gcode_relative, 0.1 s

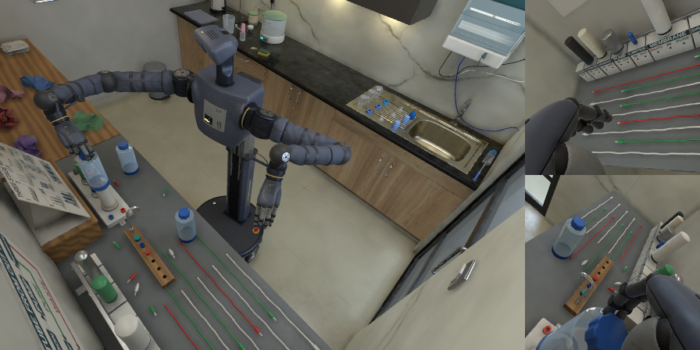R 575 -264 1221, 0 0 -100, 9 100 0, 40, tips 15 17 124, 24 72 125, 6 73 125, -10 43 56, -22 42 51. L 359 429 1211, 0 0 -100, -94 -34 0, 96, tips 15 12 123, 21 -106 124, 4 -106 125, -13 -107 122, -28 -104 102. Base. Camera 915 702 2079, -60 -31 -74, -56 82 11

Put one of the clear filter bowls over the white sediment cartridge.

T1 G91 G1 X0.1 Y0.2 Z-5.0 A0.0 B0.0 C0.0 S24.9
